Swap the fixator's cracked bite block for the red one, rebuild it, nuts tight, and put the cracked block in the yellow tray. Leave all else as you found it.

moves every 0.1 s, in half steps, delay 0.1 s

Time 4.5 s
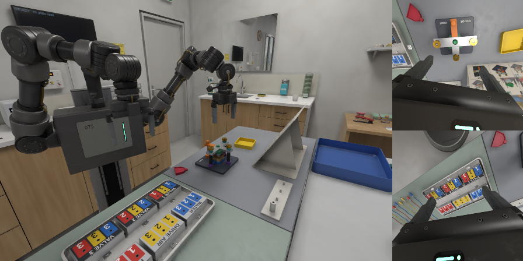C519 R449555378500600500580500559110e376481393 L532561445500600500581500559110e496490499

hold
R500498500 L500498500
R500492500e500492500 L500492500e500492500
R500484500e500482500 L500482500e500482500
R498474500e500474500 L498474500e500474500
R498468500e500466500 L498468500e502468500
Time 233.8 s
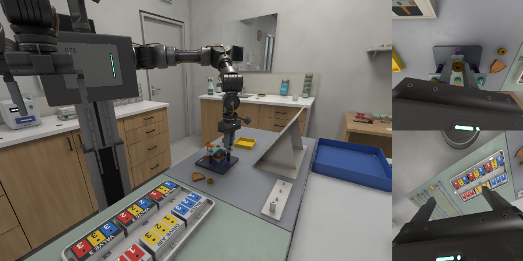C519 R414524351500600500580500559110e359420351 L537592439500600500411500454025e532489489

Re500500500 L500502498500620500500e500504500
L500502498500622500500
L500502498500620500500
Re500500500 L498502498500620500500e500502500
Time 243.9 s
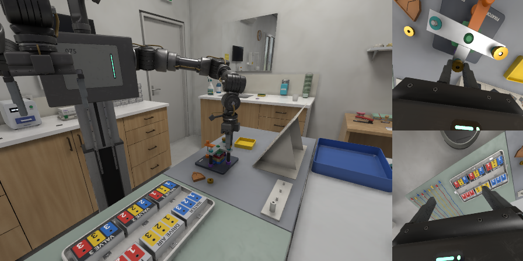C519 R414524351500600500581500559110e359420351 L537592439500600500546500589025e531503495

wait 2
L498500500500550500500e500492498
L498500500500600500500
L498500500500622500500
L500500500500624500500e502486498
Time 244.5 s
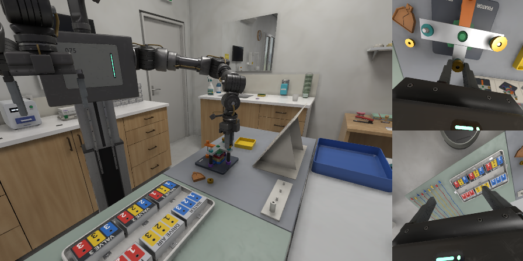C519 R414524351500600500580500559110e359420351 L537592439501600500580500560025e531501494

L500500500500626500500
L500500500500626500500
L500500500500624500500
L500500500500624500500
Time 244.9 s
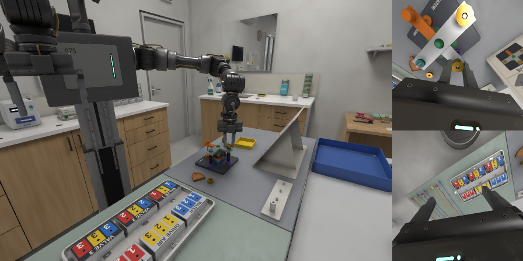C519 R414524351500600500580500559110e359420351 L537592439500600500599500486025e531500494

L500500500500624500500e502488492
L500500500500626500500
L500500500500626500500
L500500500500624500500
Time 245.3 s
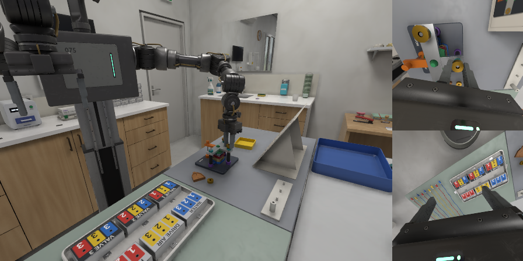C519 R414524351500600500581500559110e359419351 L537592439500600499541499409025e531497493

L500500500500624500500e502488490
L500500500500624500500
L500500500500624500500
L500500498500626500500
